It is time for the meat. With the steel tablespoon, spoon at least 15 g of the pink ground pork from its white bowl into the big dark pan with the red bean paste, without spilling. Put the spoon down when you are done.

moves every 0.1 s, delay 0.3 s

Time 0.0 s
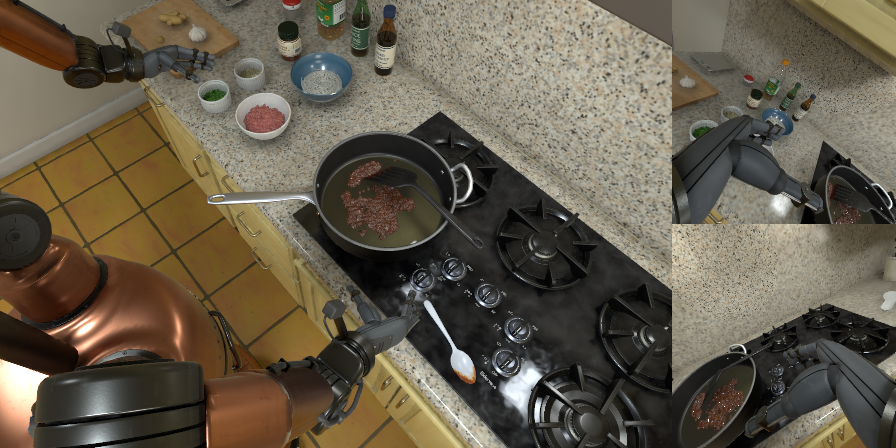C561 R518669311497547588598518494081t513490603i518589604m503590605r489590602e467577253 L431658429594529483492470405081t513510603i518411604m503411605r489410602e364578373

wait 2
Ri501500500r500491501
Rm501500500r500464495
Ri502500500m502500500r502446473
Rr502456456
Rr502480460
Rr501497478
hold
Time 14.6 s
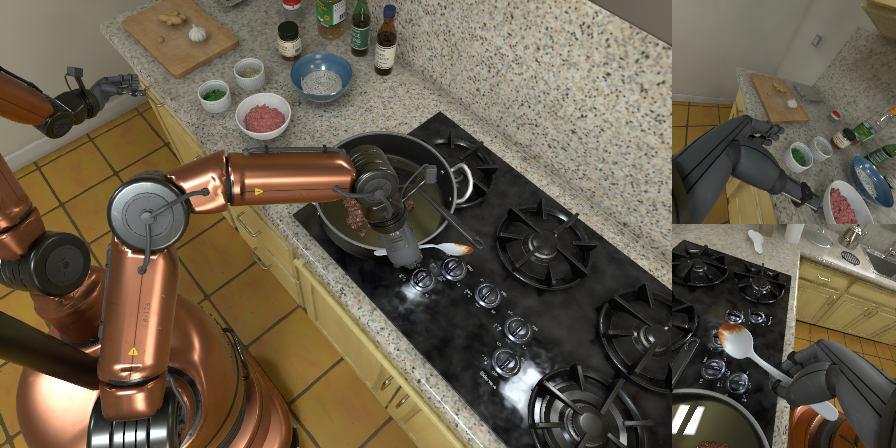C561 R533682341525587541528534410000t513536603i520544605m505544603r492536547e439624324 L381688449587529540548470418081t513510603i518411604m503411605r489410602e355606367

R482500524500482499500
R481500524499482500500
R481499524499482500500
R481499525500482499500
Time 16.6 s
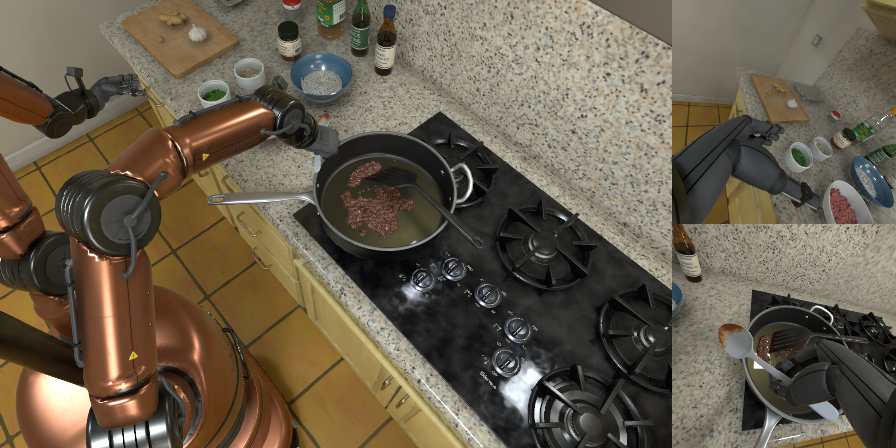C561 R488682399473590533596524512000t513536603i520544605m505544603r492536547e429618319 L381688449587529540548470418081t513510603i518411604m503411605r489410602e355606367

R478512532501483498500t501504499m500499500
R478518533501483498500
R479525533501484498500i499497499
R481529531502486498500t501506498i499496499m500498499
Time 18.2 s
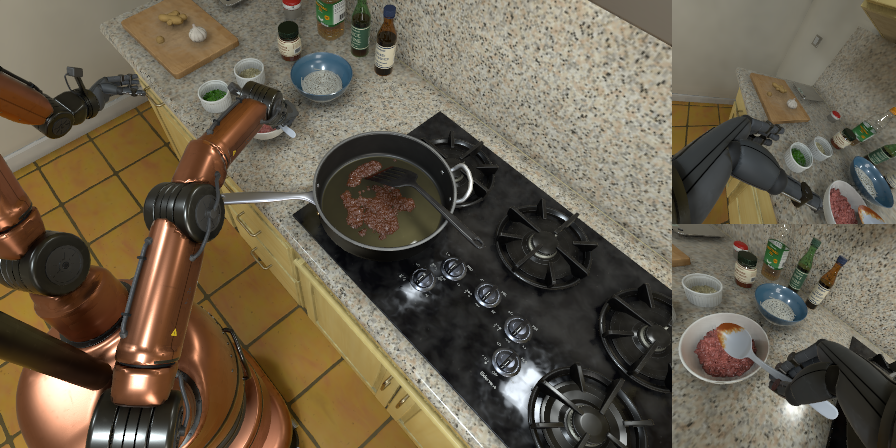C561 R462710438465593514568515571000t513536603i519544605m505542604r492536547e439652340 L381688449587529540548470418081t513510603i518411604m503411605r489410602e355606367

R500511505500500498500i499497499
R499517507500501497500t501506498
R499519507501501496500i499496498
R499517505501501497500
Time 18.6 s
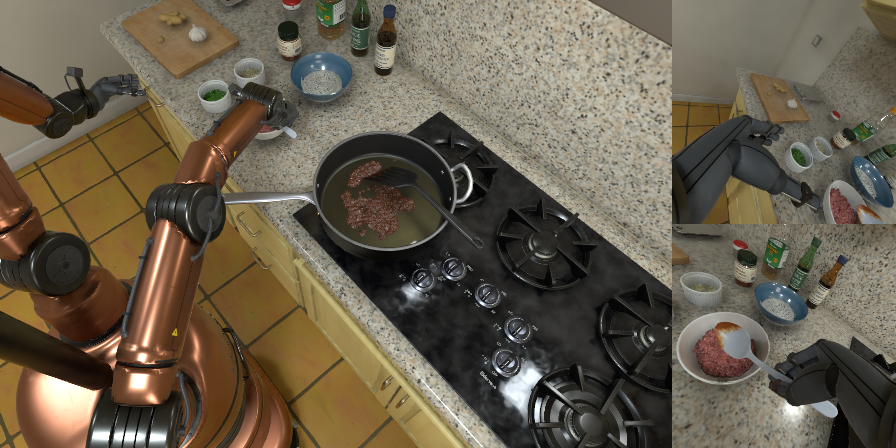C561 R462712439467593514569514571000t513535603i520543605m505542604r492536547e439654340 L381688449587529540548470418081t513510603i518411604m503411605r489410602e355606367

R500514503
R500513501
R500510500
R500508499
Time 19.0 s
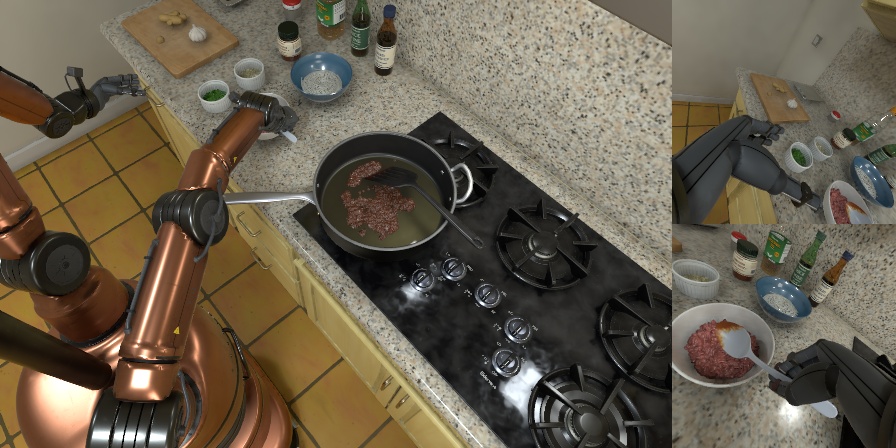C561 R462720442471594515570511570000t513536603i520543605m505542604r492536547e438662342 L381688449587529540548470418081t513510603i518411604m503411605r489410602e355606367

R500505500t501504498i499497499
R500502500t500501500i500499500m500499500
R500500500500500499500t500499500i500501500m500501500
Rt500497500i500503500m500504500
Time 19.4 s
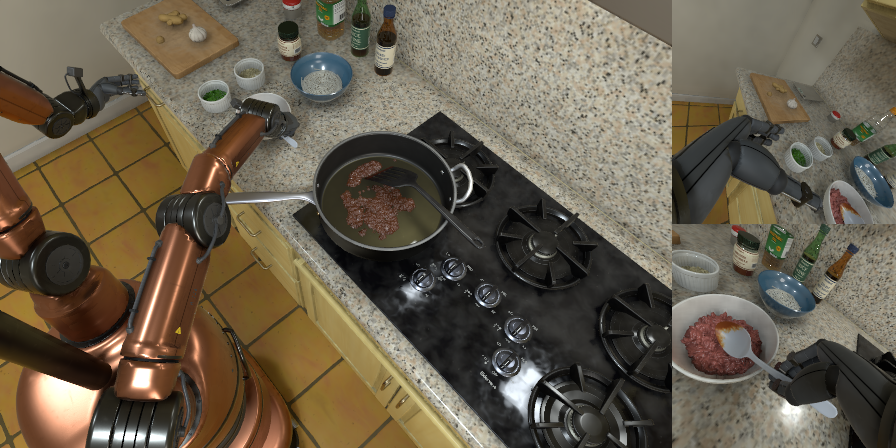C561 R462724442471594515570511570000t514536603i520543605m505542604r492536547e439665343 L381688449587529540548470418081t513510603i518411604m503411605r489410602e355606367

Rt500495500i501506500m500506500
R500500499t499484501i501514500m500515501r500500503
Ri500514500m500514501r500499504
Ri499510500r500499504
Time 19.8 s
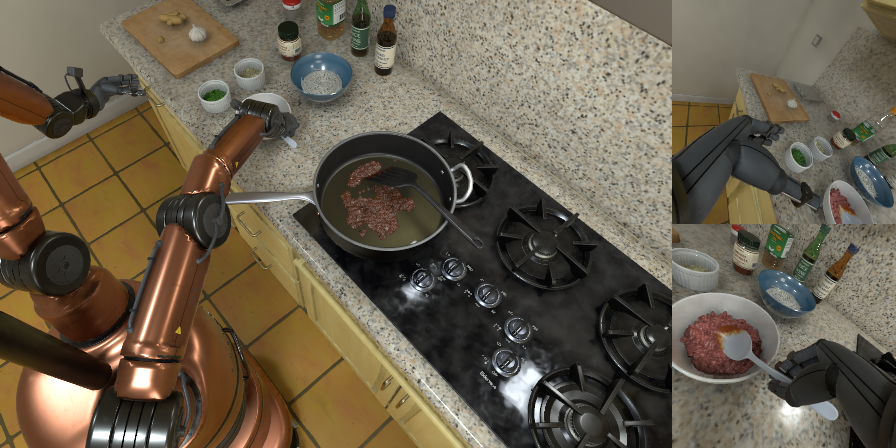C561 R462724442472595515570510570000t514533603i520546605m505544604r492536547e438665343 L381688449587529540548470418081t513510603i518411604m503411605r489410602e355606367

R500499500t500497500i499504500r500499505
Rr500499504
R500499500t500499500i500501500m500502500r500499504
R500493499
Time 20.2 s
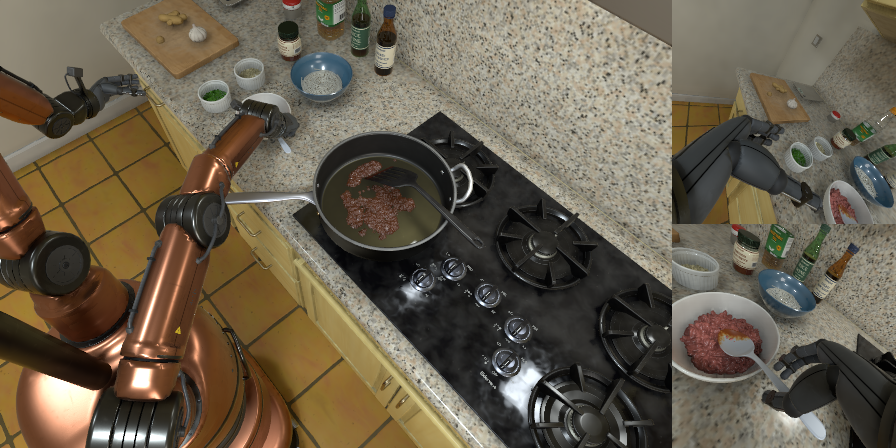C561 R462724442472595515570510570027t513519604i520560605m505558605r492535551e438665343 L381688449587529540548470418081t513510603i518411604m503411605r489410602e355606367

R500486498t500496500i500504500m500505500
R499478498t500496500
R498474496t500494500i500506500m500506500
R497471492t500491500i500509500m500509500
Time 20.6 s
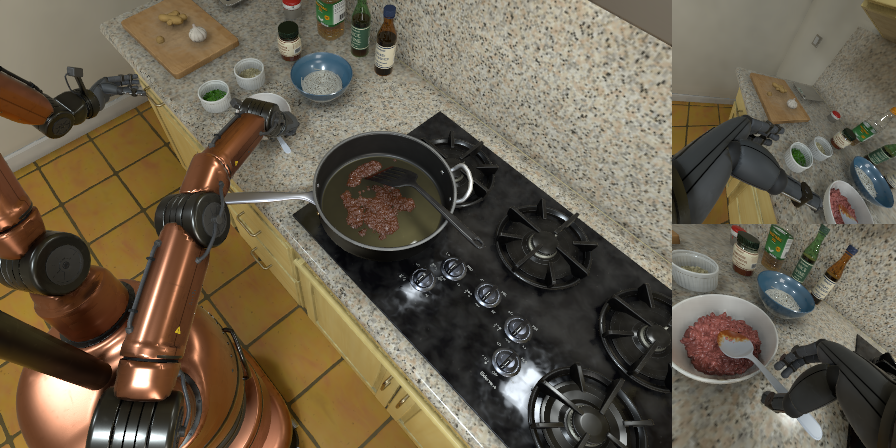C561 R462722442472595515570510570030t513518604i520561605m505561605r492534555e438664343 L381688449587529540548470418081t513510603i518411604m503411605r489410602e355606367

R496471488t500494500i500505500m500505500
R495475488t500490500i500509500m500509500
R496482491
R498490495
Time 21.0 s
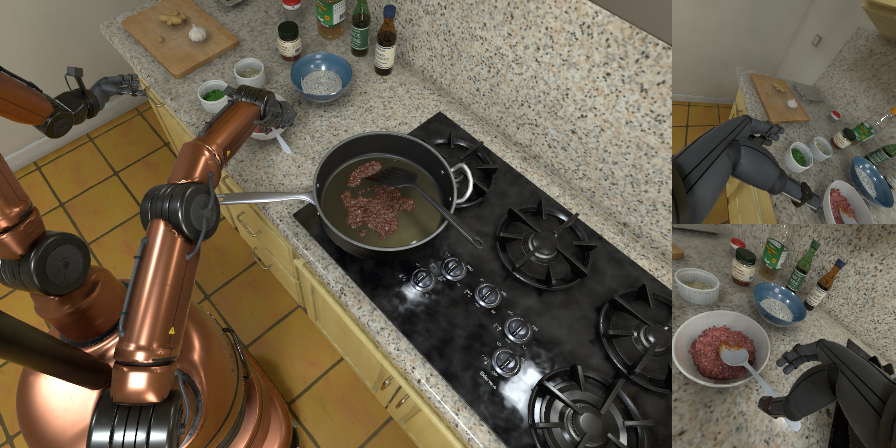C561 R461711439471595515570510570046t513511604i520569605m505569605r492534555e436655341 L381688449587529540548470418081t513510603i518411604m503411605r489410602e355606367

hold
hold
hold
hold
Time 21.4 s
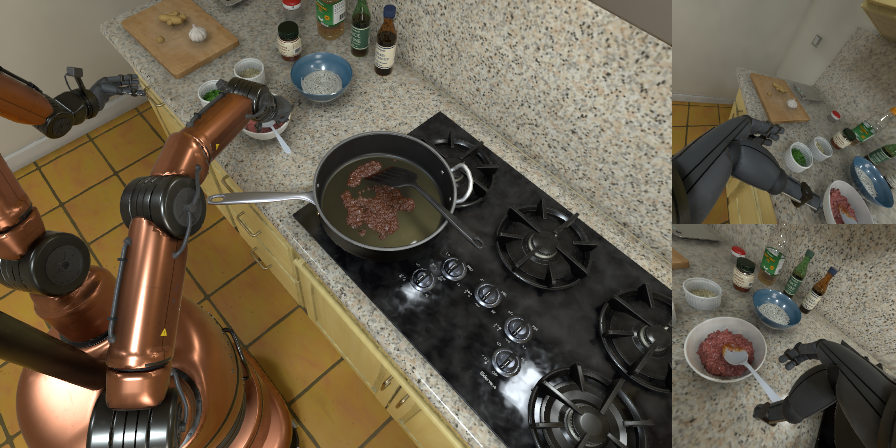C561 R459704436472595515570510570060t512503604i520576605m505576605r492534555e434645338 L381688449587529540548470418081t513510603i518411604m503411605r489410602e355606367

hold
hold
hold
hold
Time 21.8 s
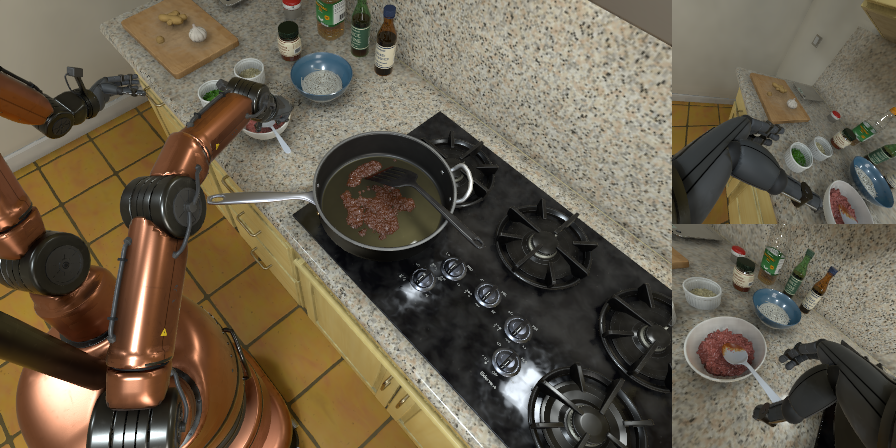C561 R460704436472595515570510570061t512503604i520576605m505576605r492534555e434645338 L381688449587529540548470418081t513510603i518411604m503411605r489410602e355606367

hold
hold
hold
hold
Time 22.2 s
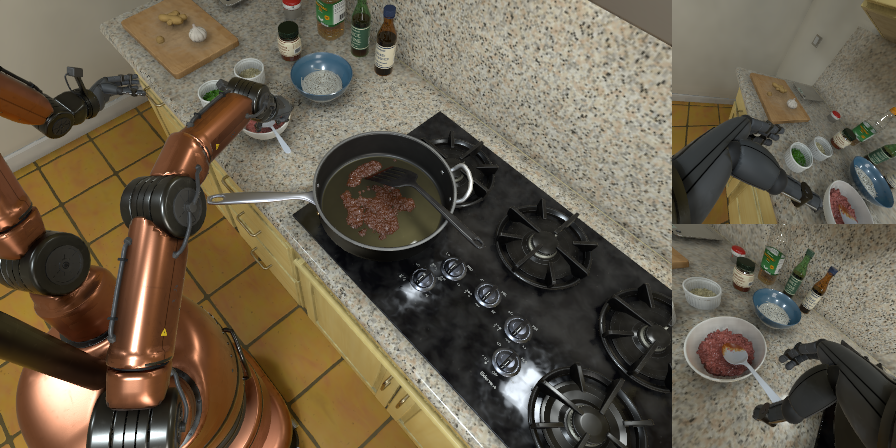C561 R460704436472595515570510570061t512503604i520576605m505576605r492534555e434645338 L381688449587529540548470418081t513510603i518411604m503411605r489410602e355606367

hold
hold
hold
hold
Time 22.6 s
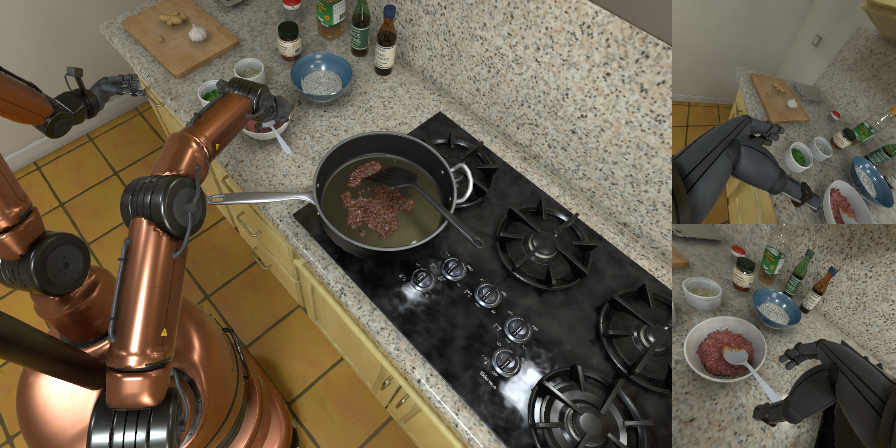C561 R460704436472595515570510570061t512503604i520576605m505576605r492534555e434645338 L381688449587529540548470418081t513510603i518411604m503411605r489410602e355606367

hold
hold
hold
hold
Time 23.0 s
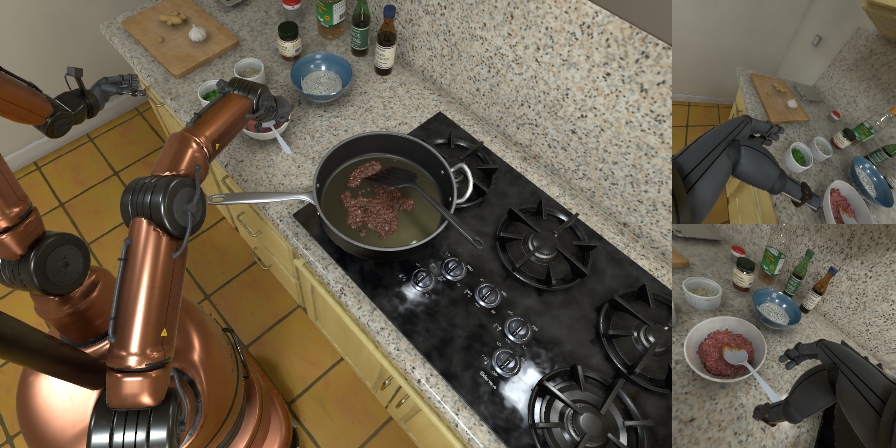C561 R460704436472595515570510570061t512503604i520576605m505576605r492534555e434645338 L381688449587529540548470418081t513510603i518411604m503411605r489410602e355606367

hold
hold
hold
hold
